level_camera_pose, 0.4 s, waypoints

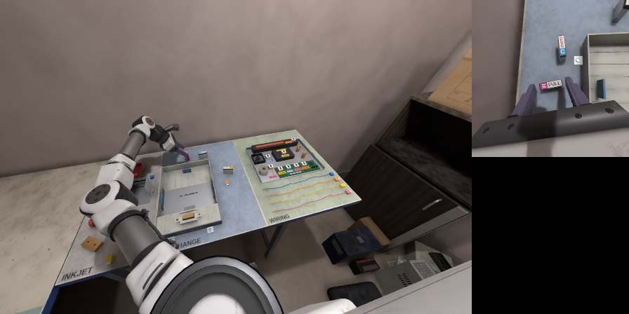R -270 546 609, 48 84 25, 47 -1 -88, 57. Base. Camera 604, 0 70 72, 100 0 0
R432636402548584525547499412057 B500500500

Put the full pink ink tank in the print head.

R432639402547584525547500412057 B500499500
